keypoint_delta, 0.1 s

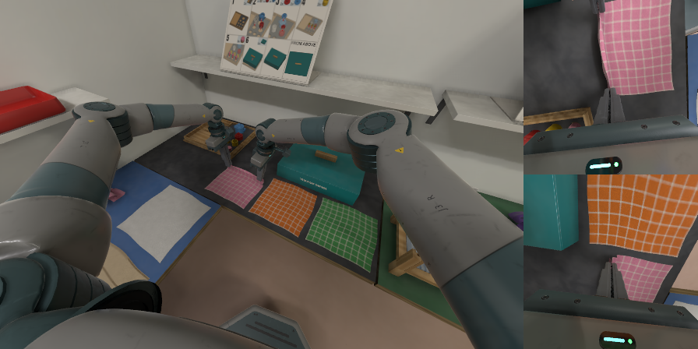R -7 577 553, -11 99 9, -51 2 -86, 2. L -164 576 646, 13 99 -5, -51 3 -86, 2. Base. Head 18 45. Camera 1376, 0 71 70, 100 0 0

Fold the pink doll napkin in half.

R490484483506500510502501502 L489486483507500512502498504 B500500500 E500500
